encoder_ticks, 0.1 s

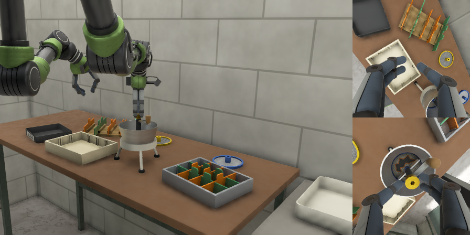R joints -48 33 62 6 -64 168, 485 245 201, -8 -14 -99, -50 -85 16, 35, tips 0 -26 145, 12 25 147, -12 25 147. L joints 54 -10 121 43 -78 103, 390 505 254, 28 26 -92, 92 -35 18, 22, tips 0 20 145, 12 -19 146, -12 -19 146. Torso joints 834. Base. Camera -127 -809 497, 58 77 -25, 80 -59 3
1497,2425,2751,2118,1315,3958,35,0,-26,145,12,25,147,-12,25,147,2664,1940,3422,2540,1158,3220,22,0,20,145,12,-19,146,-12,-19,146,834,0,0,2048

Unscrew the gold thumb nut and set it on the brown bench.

1497,2424,2746,2121,1320,3951,26,0,-22,145,12,21,147,-12,21,147,2664,1940,3422,2540,1158,3220,21,0,20,146,12,-19,147,-12,-19,147,834,0,0,2048
